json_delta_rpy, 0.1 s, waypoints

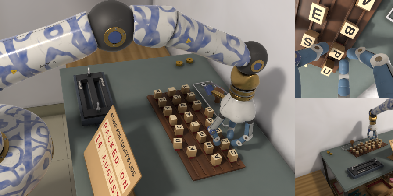R 686 -31 844, -1 1 -100, 100 1 -1, 26, tips 0 -36 147, 12 7 147, -12 7 147. Base. Camera 270 -631 1499, 23 76 -61, 96 -27 3

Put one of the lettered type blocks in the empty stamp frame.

{"arm": {"rotation": {"roll": -0.2, "pitch": -0.3, "yaw": 0.4}, "grip": 0.14, "thumb": {"thumb_x": 0.0, "thumb_y": 5.0, "thumb_z": 0.0}, "index": {"index_x": -3.0, "index_y": -1.0, "index_z": 0.0}, "middle": {"middle_x": 3.0, "middle_y": -2.0, "middle_z": 0.0}}, "base": {"forward": 0.2, "left": -0.3, "turn_left": 0.0}}
